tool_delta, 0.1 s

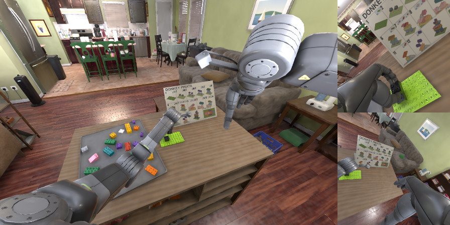R 185 234 315, 0 100 0, 43 0 90, 96, tips 15 -12 123, 21 106 124, 4 106 125, -13 107 122, -28 104 102. L 1 579 601, 0 100 0, 30 0 -95, 27, tips 15 -24 124, 24 -65 126, 6 -66 125, -10 -42 56, -22 -42 51. Base. Camera 661, 0 59 81, 100 0 0

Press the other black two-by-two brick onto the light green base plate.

R499500500 L537512512500500500485t502483495i499510497m500507497r500500500l501501501 B500500500
